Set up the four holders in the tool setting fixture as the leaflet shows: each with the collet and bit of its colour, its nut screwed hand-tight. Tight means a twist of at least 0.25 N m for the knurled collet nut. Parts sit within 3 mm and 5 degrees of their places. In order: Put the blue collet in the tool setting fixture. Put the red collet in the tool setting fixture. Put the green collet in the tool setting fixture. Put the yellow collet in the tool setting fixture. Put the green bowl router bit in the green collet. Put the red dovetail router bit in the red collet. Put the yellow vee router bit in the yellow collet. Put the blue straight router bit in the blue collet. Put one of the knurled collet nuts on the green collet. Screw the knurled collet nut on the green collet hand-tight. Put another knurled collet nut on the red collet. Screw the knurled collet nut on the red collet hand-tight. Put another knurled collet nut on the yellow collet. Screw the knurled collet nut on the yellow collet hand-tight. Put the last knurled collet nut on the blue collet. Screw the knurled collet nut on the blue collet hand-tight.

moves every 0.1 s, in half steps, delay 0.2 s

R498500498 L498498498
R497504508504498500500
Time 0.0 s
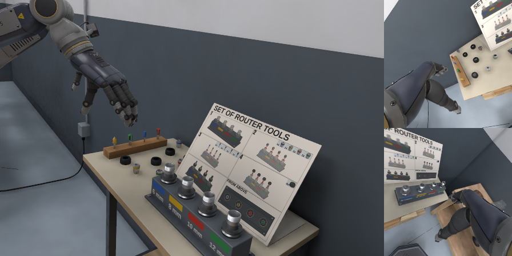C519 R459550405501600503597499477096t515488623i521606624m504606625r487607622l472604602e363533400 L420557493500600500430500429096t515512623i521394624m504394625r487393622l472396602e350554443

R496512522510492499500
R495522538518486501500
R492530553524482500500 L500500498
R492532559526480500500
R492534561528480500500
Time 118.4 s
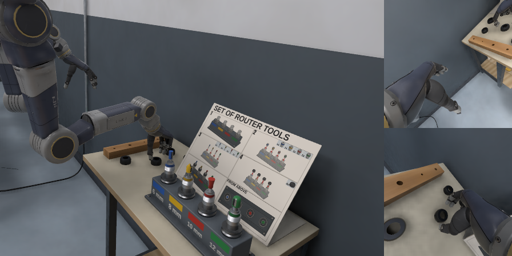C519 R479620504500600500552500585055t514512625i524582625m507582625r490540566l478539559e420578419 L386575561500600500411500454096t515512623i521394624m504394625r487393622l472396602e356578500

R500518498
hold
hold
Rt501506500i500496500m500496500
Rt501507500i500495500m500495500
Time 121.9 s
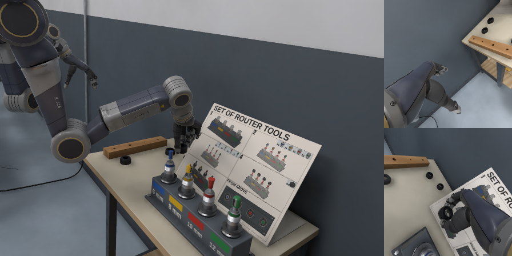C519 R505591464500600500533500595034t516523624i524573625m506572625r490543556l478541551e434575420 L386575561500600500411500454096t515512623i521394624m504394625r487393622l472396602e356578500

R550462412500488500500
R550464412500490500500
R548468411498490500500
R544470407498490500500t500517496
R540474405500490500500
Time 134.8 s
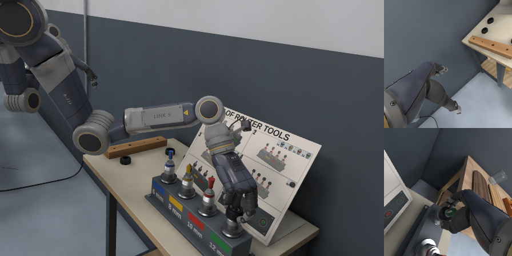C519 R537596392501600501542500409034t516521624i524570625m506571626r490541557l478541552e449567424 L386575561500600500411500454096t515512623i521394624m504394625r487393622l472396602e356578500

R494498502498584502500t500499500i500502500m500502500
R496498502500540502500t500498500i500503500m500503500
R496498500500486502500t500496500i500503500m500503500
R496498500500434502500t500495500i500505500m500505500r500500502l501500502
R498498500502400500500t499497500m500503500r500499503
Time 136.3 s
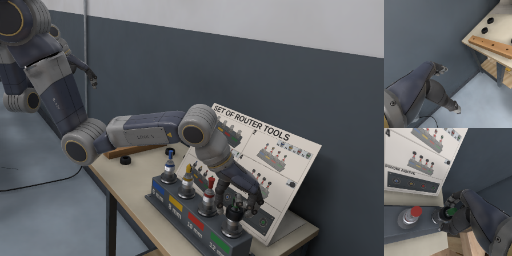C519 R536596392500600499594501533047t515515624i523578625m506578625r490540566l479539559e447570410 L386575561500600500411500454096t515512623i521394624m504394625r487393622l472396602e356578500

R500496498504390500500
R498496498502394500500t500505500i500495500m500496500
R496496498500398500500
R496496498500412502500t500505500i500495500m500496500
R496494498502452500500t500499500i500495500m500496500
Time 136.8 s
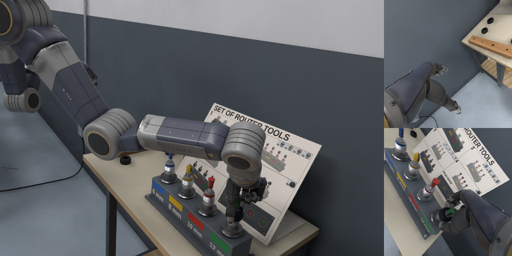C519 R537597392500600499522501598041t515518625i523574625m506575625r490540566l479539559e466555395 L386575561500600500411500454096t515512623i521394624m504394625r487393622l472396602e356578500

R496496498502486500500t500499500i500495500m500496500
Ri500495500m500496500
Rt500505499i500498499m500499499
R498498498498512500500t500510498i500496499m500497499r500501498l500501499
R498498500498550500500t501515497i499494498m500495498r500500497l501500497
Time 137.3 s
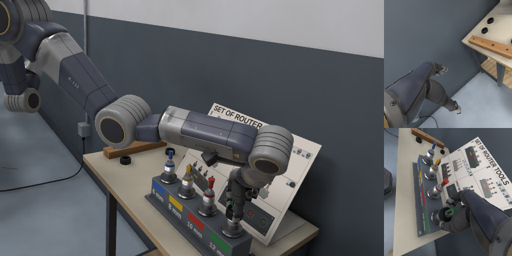C519 R537596392500600500500500600037t515518625i524570626m506571625r490540566l479539559e471549392 L386575561500600500411500454096t515512623i521394624m504394625r487393622l472396602e356578500

R498498500500584498500i499493498m500493498r500500497l501501497
R498498500500600498500t501514498i499492498m499492498r500500497
R498498500500606500500r500500497l500500498e432562563
R498498500500610500500r500500497l500500498
R498498500500610500500r500500497l500500498
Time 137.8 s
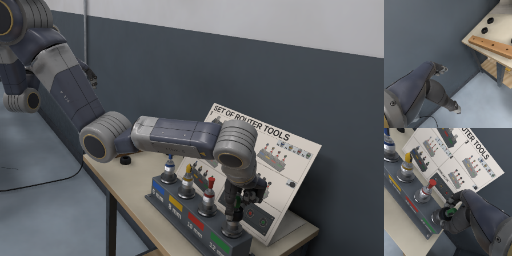C519 R537596392500600500568500573034t515521624i524570625m506571625r490540561l479540556e456565403 L386575561500600500411500454096t515512623i521394624m504394625r487393622l472396602e356578500

R498498498500608500500
R496498498500608500500t502513498m500492498r500501497l500501498
R496498498500606500500
R496500498498604500500
R496500500498606500500t502512497i498491498r500501499l500501499
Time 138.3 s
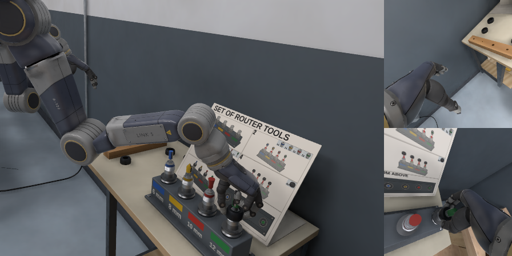C519 R537596392500600501598500480034t515522624i524570625m506572625r490541557l478540552e442573415 L386575561500600500411500454096t515512623i521394624m504394625r487393622l472396602e356578500

R496500500500608502500
R496500500500610502500
R496498500498610502500t500510498i499492499m500493498r499501499
R494498500498610502500t500504500i500497500m500498500r500501500
R494498500500604502500t499500500i500501500m500501500r500499500
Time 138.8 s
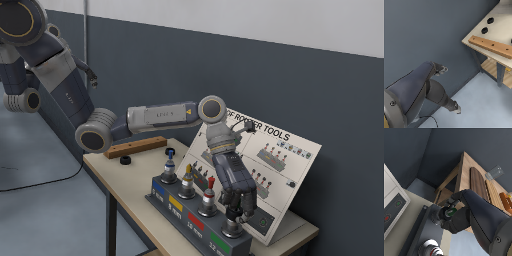C519 R537597392501600500534500406034t516521624i524570625m506571625r490542556l478541551e451565425 L386575561500600500411500454096t515512623i521394624m504394625r487393622l472396602e356578500

R494498500500568502500t500499500i500502500m500503500r500499500
R496498500500522502500t500497500i500503500m500504500
R498498500500464500500t500496500i500504500m500504500
R498498500502416500500i500505500m500503500r500499504l500500502
R496498500500394500500t499498500m500502500l500499503
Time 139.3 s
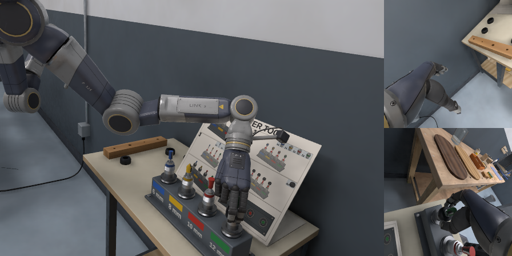C519 R537597392500600500496500400042t516518625i524574626m506576626r490541556l478541551e460558427 L386575561500600500411500454096t515512623i521394624m504394625r487393622l472396602e356578500

R498498500500390500500r500499507
R498498500500390500500l501498505
R500498500500392500500r500500504
R500498500502394500500l500500503
R498498498502394498500r500500502l500500502
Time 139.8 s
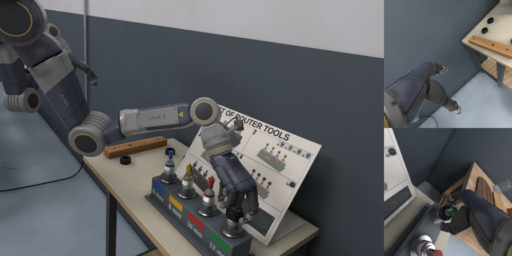C519 R537597392499600499583500444047t515516625i524578626m506578626r490540564l479539557e442572420 L386575561500600500411500454096t515512623i521394624m504394625r487393622l472396602e356578500

R498498498502394498500
R500498500502392500500
R500498500502392500500
R500498498502392500500t500503500i500497500m500497500
R500498498504390500500t500505500i500494500m500495500
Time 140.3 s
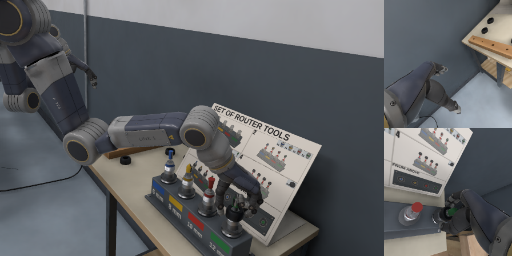C519 R537597392499600499591501541047t515516625i524578626m506578626r490540566l478539559e449570409 L386575561500600500411500454096t515512623i521394624m504394625r487393622l472396602e356578500

R498496498504394500500t500505500m500495500
R496496498502428500500t500505500i500494500m500495500
R498496498500476500500t499499500i500494500m500495500
R498496500500532500500t499501500i500498500m500499500
R498498500500580500500t499506499i499497499m500497499r500500499
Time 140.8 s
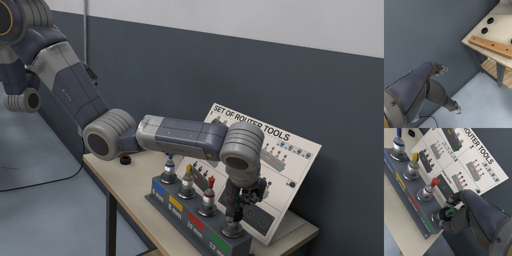C519 R537597392500600500541500591037t516519625i524571626m506572626r490540566l478539559e462559398 L386575561500600500411500454096t515512623i521394624m504394625r487393622l472396602e356578500

R496498498500602500500t501513497i499496498m500496498r500500497l500500498
R496498498500608500500t502516496i499493498m500492497l501500497
R498498500500610500500t503514497r500500497
R498498500500610500500r500500497l501501498e449524548
R496496500498606498500r500500497l501501498
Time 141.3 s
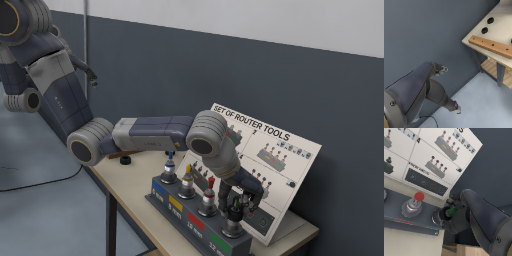C519 R537597392499600500594501534034t515522624i524571625m507573626r490540563l479539557e449569408 L386575561500600500411500454096t515512623i521394624m504394625r487393622l472396602e356578500

R496496500498604500500r500500497l500500498
R496498500500606500500i498492498m499491497r500500497l500500498
R496498500500608500500
R496498500498610502500r500501498l500501498
R496496500498610502500t500511498m500492498
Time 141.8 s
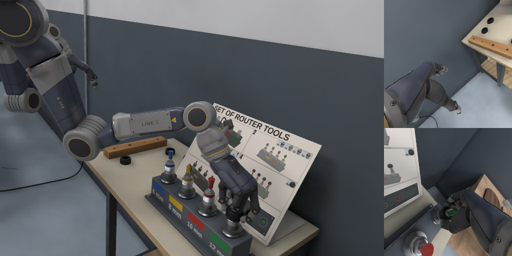C519 R537597392501600501572500431034t517522624i524571625m506572625r490540559l479540553e443571421 L386575561500600500411500454096t515512623i521394624m504394625r487393622l472396602e356578500

R496496500498610502500t500505499i500497499m500497499
R496496500500608502500t499500500i500501500m500501500r500499501l500499501
R494496500500576502500t500499500i500502500m500502500
R496496500498532502500t500497500i500503500m500503500
R496498500500474502500t500496500i500503500m500504500
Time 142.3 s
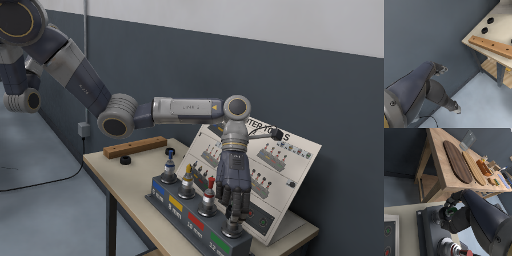C519 R537597392501600500487500401038t516521624i524573625m506574625r491540559l478540553e462556428 L386575561500600500411500454096t515512623i521394624m504394625r487393622l472396602e356578500

R498498500500422500500i500503500
R496498500500396500500i500503500r500500502l500500502
R496498500500392500500t499499500r500500503
R498498500500392500500t499499500
R500498498502392500500r500500502l500500502
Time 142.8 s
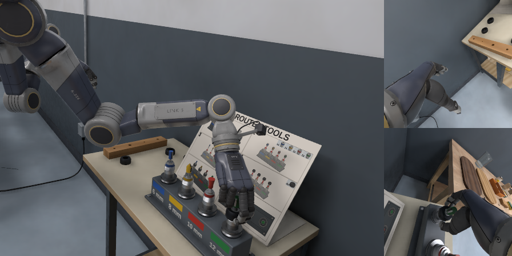C519 R536597392499600500550500414045t516517624i524577625m506578625r491539561l478540555e448568424 L386575561500600500411500454096t515512623i521394624m504394625r487393622l472396602e356578500

R500500498502392498500r500500502
R500500498502394498500r500500502l500500502
R500498500502394500500r500500502
R498498500502394500500l500500502
R498498498502392498500r499501502l501499502
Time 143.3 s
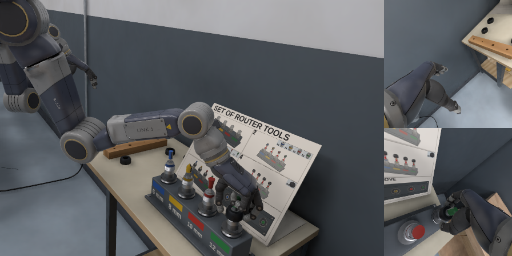C519 R537597392499600499600501497046t515516624i524578625m506578625r491539564l478540557e443572415 L386575561500600500411500454096t515512623i521394624m504394625r487393622l472396602e356578500

R500498498502390498500t500501500i499499500m500499500
R500498498502390500500t500505500i499495500m500495500
R498496498502392502500
R498496498502420500500t500504500i500495500m500495500
R498496498502464500500t500499500i500496500m500495500
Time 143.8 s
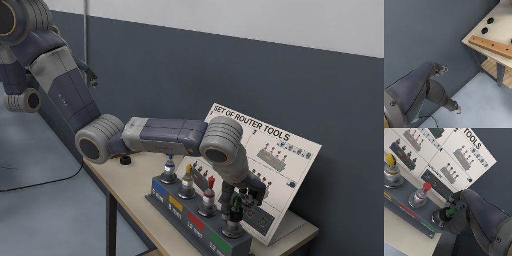C519 R537597392500600499554501584039t515519624i523574625m506574625r490540566l479539559e460562401 L386575561500600500411500454096t515512623i521394624m504394625r487393622l472396602e356578500

R496496500i500496500m500495500
Rt499503500i500499500m500499500
Rt500509499i500497499m500497498r500500499l500501499
R496498498500530500500t501514498i500495499m500494498r500500497l501500497
R498498500500574500500t501514497i499494498m500493497l501500497
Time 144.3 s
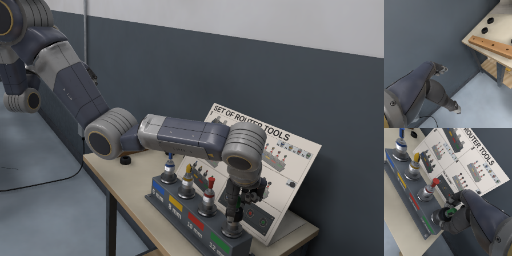C519 R537597392500600500540500592036t515520625i524571625m506572626r490540565l479539559e463559398 L386575561500600500411500454096t515512623i521394624m504394625r487393622l472396602e356578500

R498498500500600500500t501514497i499492498m500491497r500500497l501500497
R498498500500608498500r500500497l501500497
R498498500500608500500e436536555
R496498500500608500500r500501497l500500498
R496498498498608500500
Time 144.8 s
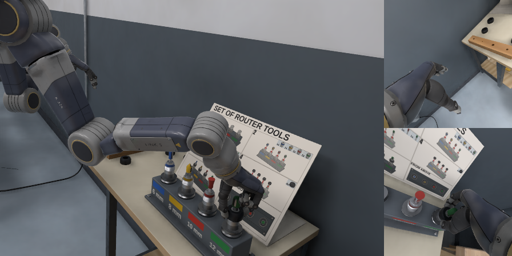C519 R537597392500600500596500528034t514522624i524570625m506572625r490540561l479539554e447571411 L386575561500600500411500454096t515512623i521394624m504394625r487393622l472396602e356578500

R496498498498606500500t503513498r500501497l500501498
R496498500500606500500
R496498500500608500500
R496498500498608502500m499490497r500501499l500501499
R496498500498608502500
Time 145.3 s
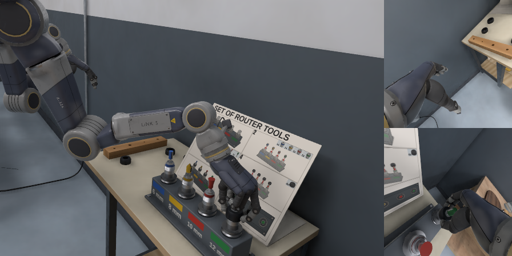C519 R537597392500600501581500442034t516522624i524571625m507572625r490541557l479540552e442572419 L386575561500600500411500454096t515512623i521394624m504394625r487393622l472396602e356578500

R496498500498610502500t500507499i499496500m500495499
R496498500500610502500t499500500i500501500m501500500r500499500l500499501
R494498500500586502500t500499500i500502500m500502500
R494498500498542502500t500498500i500503500m500503500
R496498500500486500500t500497500i500503500m500504500
